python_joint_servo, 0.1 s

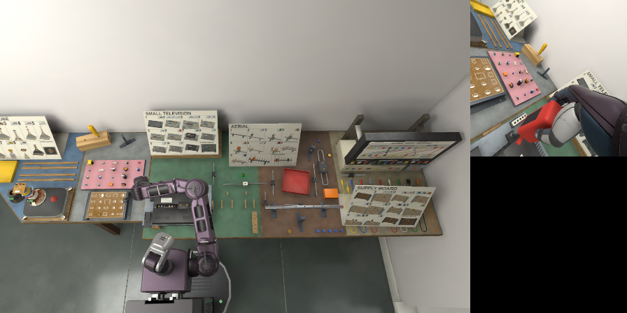R joints 108 -3 -100 95 70 -71 83, 455 187 1041, -1 -1 -100, 93 37 -1, 36, tips 12 16 104, 19 64 105, 3 64 105, -11 65 102, -23 59 92. Torso joints 666. Base. Camera -67 -256 2472, 43 -2 -90, -3 -100 1
arm.servo_j([1.876, -0.053, -1.738, 1.658, 1.219, -1.241, 1.450])
arm.gripper.move(0.036)
arm.move_thumb(0.012, 0.016, 0.104)
arm.move_index(0.019, 0.064, 0.105)
arm.move_middle(0.003, 0.064, 0.105)
arm.move_ring(-0.011, 0.065, 0.102)
arm.move_little(-0.023, 0.059, 0.092)
torso.move(0.666)
base.move(0.000, 0.000, 0.000)

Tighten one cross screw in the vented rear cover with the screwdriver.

arm.servo_j([1.869, -0.054, -1.743, 1.657, 1.213, -1.238, 1.452])
arm.gripper.move(0.021)
arm.move_thumb(0.014, 0.050, 0.091)
arm.move_index(0.017, 0.044, 0.100)
arm.move_middle(0.004, 0.052, 0.102)
arm.move_ring(-0.011, 0.060, 0.101)
